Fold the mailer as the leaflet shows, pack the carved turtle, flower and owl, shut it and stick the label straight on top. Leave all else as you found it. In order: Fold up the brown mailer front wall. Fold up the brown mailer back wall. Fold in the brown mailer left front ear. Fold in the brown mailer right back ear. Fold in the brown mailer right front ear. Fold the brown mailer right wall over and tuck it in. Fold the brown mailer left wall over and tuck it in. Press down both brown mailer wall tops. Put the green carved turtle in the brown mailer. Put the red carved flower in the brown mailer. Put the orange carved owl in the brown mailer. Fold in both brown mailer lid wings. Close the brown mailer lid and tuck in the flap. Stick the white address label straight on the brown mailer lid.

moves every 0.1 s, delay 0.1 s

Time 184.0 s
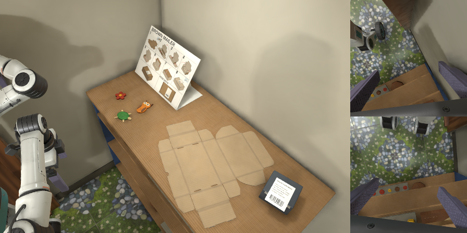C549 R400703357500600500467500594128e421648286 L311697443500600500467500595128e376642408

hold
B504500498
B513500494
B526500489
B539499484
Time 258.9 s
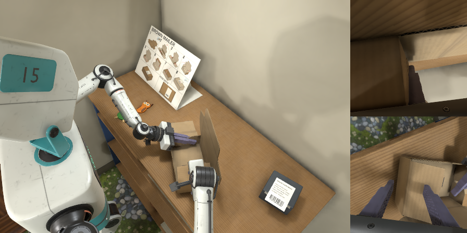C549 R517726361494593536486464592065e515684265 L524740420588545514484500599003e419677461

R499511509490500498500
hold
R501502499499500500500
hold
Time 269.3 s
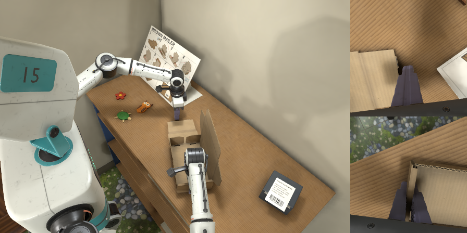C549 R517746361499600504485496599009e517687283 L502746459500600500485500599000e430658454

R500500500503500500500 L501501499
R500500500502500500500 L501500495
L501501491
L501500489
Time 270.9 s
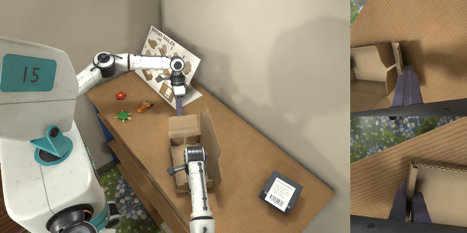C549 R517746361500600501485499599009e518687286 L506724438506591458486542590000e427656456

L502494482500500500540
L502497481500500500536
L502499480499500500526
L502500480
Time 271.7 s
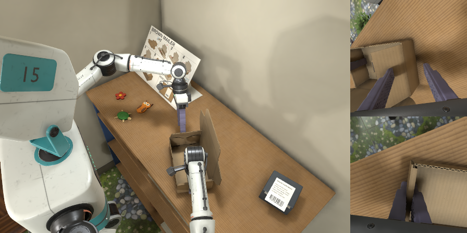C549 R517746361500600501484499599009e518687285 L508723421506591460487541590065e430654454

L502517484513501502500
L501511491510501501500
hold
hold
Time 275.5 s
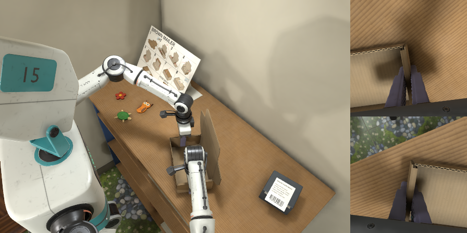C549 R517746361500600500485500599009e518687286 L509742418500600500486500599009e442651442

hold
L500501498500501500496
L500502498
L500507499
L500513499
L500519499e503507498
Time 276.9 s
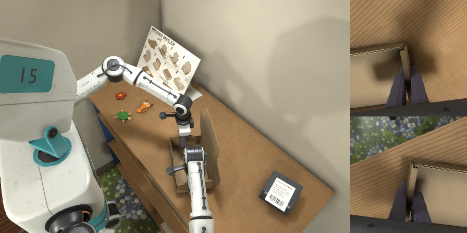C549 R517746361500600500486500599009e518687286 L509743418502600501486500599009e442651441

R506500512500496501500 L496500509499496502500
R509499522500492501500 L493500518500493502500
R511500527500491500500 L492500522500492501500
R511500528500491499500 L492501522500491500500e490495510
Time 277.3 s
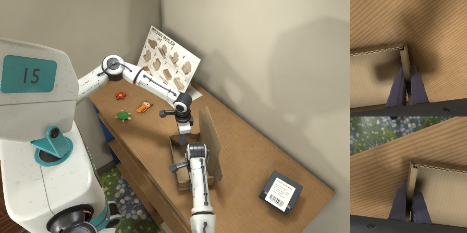C549 R519746367499600499478500597009e518686294 L507743423500600500478500598009e439651445

R512500528501491499500 L492501521500491500500
R511500528501491500500 L492500521500491501500
R511500529501491500500 L493500521499492501500
R511500529500491499500 L494500521499492500500
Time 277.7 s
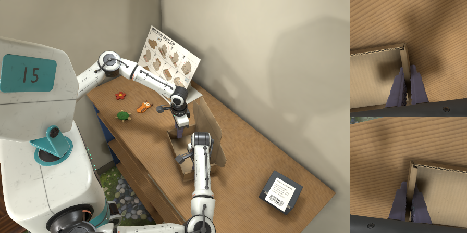C549 R524746379499600500464500593009e516684306 L504743433500600500464499593009e435650449

R511500529500491499500 L493501520500492500500
R510500527501492499525 L494501518500492500500
R507500517501495499500 L496501511
hold
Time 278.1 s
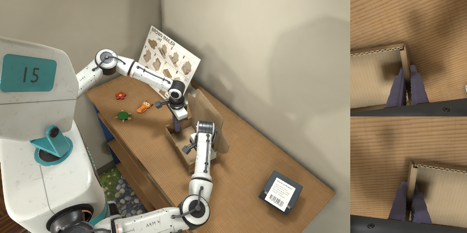C549 R528746390499600500453500588009e513682318 L501743441500600500453500588009e431651452

L500500499
L500500499500501501500
L500500500
hold
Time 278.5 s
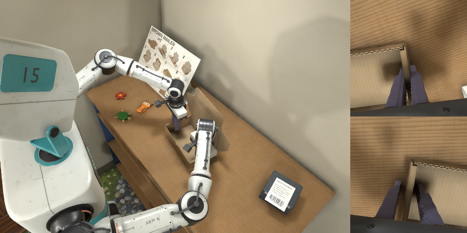C549 R528746391500600500452500588034e513682318 L501743441500600500453500588009e431651452

hold
hold
L500500500500500500525
hold
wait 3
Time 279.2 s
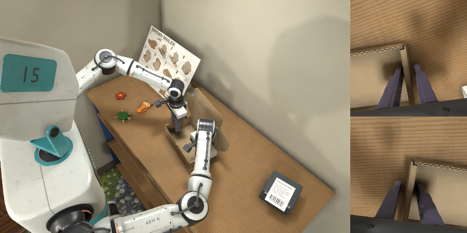C549 R528746391500600500452500588034e513682317 L501743441500600500453500588034e431651452

hold
R500496500 L500497500
R500478500e503486500 L500481500e497488499
R499458500500501500500e504476500 L500462500e495479498
R499448499 L500453500e493478498
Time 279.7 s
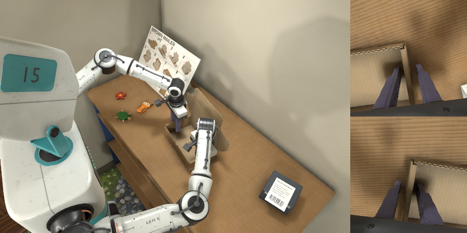C549 R528739391500600500452500588034e514677317 L501738441500600500453500588034e430646452

R499452498500501500492 L499456501500501500492e492482499
R503472494 L497475506e493490501
R505493489 L495495510e495497503
R504511491 L496511508
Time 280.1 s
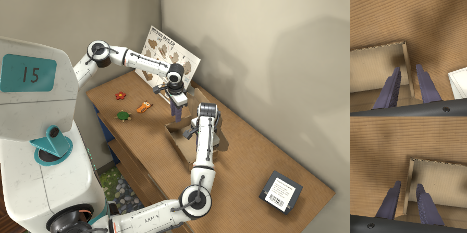C549 R529723389500600500454500589034e515671316 L500723443500600500454500589034e427641452

R501520497 L499519503
R501524500 L500524501
R500522500 L500522500
R501518499 L499518501
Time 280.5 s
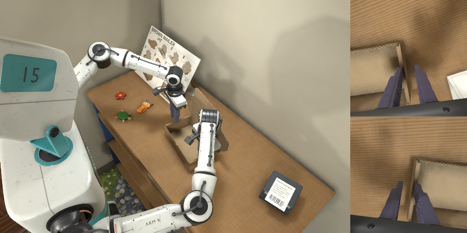C549 R529729388500600501453499588026e515674314 L500729444501600500454500589026e427644453

R501518499
L499518501
hold
hold
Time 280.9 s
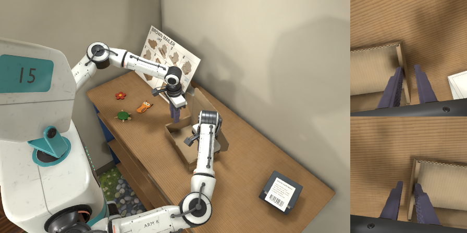C549 R529729388500600502454498589026e515675314 L500729444502600500454501589026e427644453

hold
R500505499497500501503 L499506501500500502503
R500493499497500501504 L499493501500500502505
R499480499 L499481500
R498470498500500499500 L496472500501501500511e494484498
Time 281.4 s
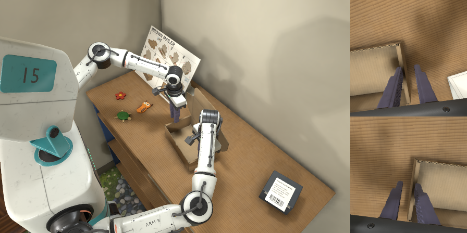C549 R530727388499600500454500589030e515673315 L500727444500600499454501589031e426643453

R500474492503495498500 L481480505501507500500e482485507
R503481488506490497503 L466493511501514500506e468490517
R503488485508487496500 L459498513500517500500
R502492484508486496500 L457498513500518501507
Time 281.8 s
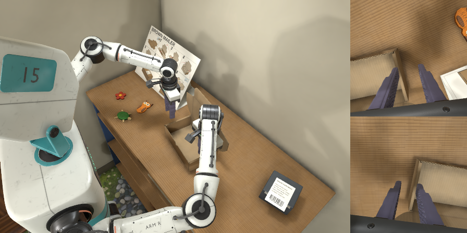C549 R530717384502600506445496583033e518670306 L489720447500600500467500594043e414639459

R503494483508486496500 L457499513500518501500
R503494484508486496504 L458499513500517501506
R503494484508486497500 L458499513500517501500
R503494484508486497500e500503464 L458499513500517501507e458506510
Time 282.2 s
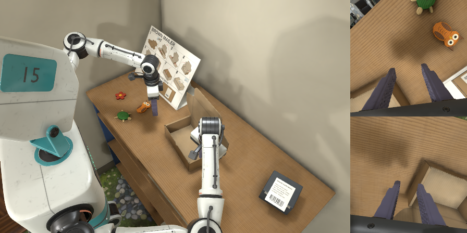C549 R531714377506598520428490569037e520673290 L471719452500600500493500600056e395641465

R503494484509486496500 L458499513500517501500e457510508
R502493484508486496503 L458498512499518501506e456520508
R502493484508486496500 L458498513500518501500
R502494485508487497500 L457499514500517501507
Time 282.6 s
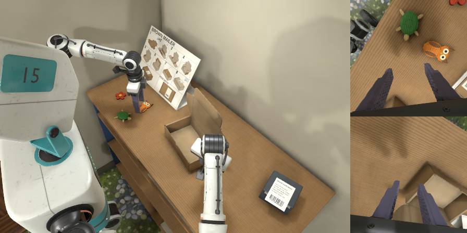C549 R533711370506594534415487550040e519675275 L452719457500600500520500598069e375648468

R501497490505492498500 L458499513500517501500
L460503512500516501500
L469519510500513500500
L480536507500508500500
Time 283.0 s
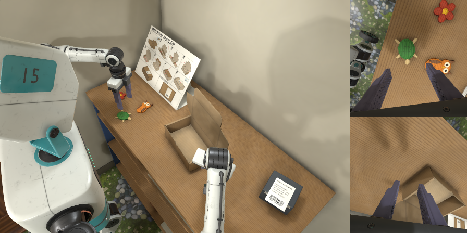C549 R533709366505591541410486541040e517676270 L434720462501600500543500590076e358659466

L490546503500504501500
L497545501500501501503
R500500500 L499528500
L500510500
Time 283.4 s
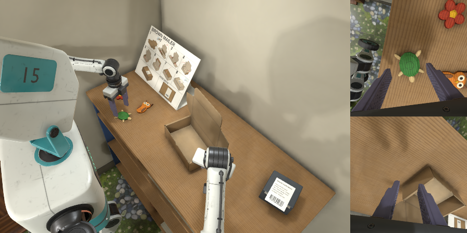C549 R533710366505591540410487541040e518675270 L430738463500600499548501588076e356663466

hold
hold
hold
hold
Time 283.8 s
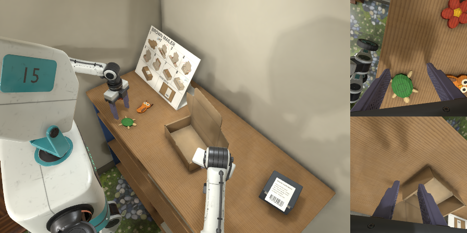C549 R533709366505591540410487541040e518675270 L430739463500600500548500588079e356663466

L512500481501494500500
L523500465501489500500
L518500473500492500500
hold
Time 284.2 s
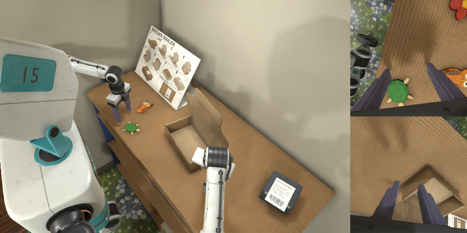C549 R533709366505591540410486541040e518675270 L437739455500600501539499592079e365659468

L500500499
hold
L502500497
L512500481
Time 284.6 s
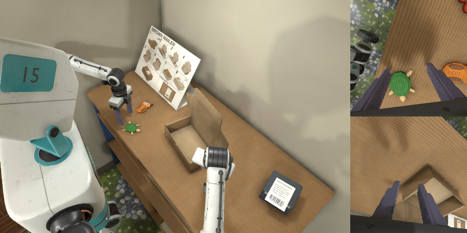C549 R533709366505591540410487541040e518675270 L437739454500600500538500593079e365659468

L520500465500501500500
L516500473
hold
L500500500
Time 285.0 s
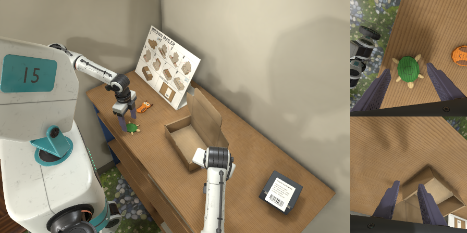C549 R533710366505591540410486541040e518675270 L444739443500600501539500592079e375656470

hold
L500501500
L501509500500502500500
L501517501500503500500
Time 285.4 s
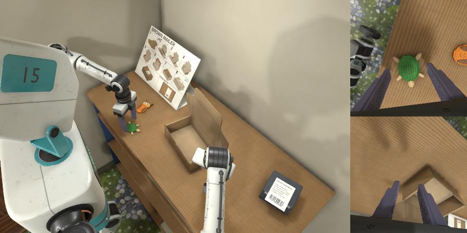C549 R533709366505591540410486541040e518675270 L443739444500600500539500592079e375656470

L501517501
L500513500e504499500
L500507500e502498500
hold
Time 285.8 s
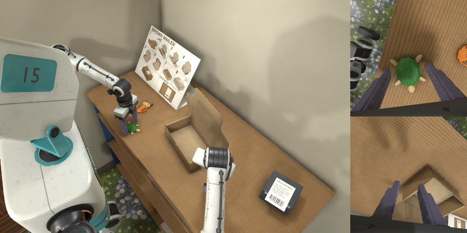C549 R533709366505591540410487541040e518676270 L444746444500600500541500591079e377657470

hold
L500501500500500500460
L500501500500500500460
L500500500500500500460
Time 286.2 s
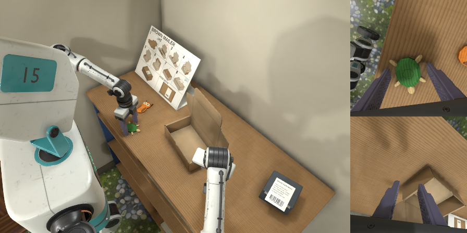C549 R533709366505591540410487541040e518675270 L444746444500600500541500591069e377657470

L499499500500500500460
L500500500500500500460
L500500500500500500490
L500500500500500500490
L500500500500500500490
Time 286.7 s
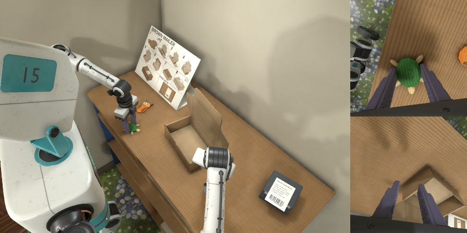C549 R533709366505591540410486541040e518675270 L444746444500600500541500591051e377657470

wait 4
L500477500
L500453500
L500444499
L504448499500499500500e498483497
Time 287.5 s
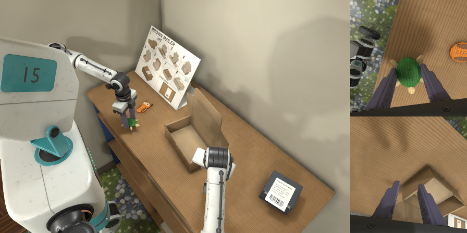C549 R533709366505591540410486541040e518675270 L444731444501600500541499591051e373654469

L519460497500493501500
L535474493500486501500
L545488491500483500500
L548497491500481499500
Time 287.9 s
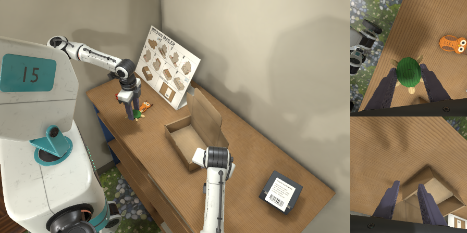C549 R533710366505592540410487541040e518675270 L457718442499600500525500597051e387645468

L549500491500481499500e548487488
L549500490500481499500e547489485
L549500490500481499500e545494484
L549500491500481499500e543497482
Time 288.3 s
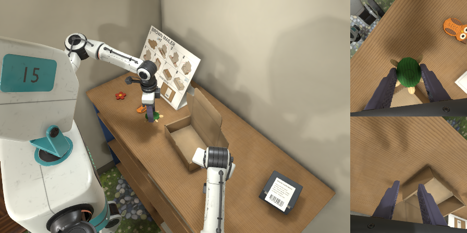C549 R533709366505592540410487541040e518675270 L478718438499600500496500600051e408641462

L549500491500481499500e542499479
L549500491500481499500e541502476
L549500491500481499500e541504473
L548503491500482499500e539507471
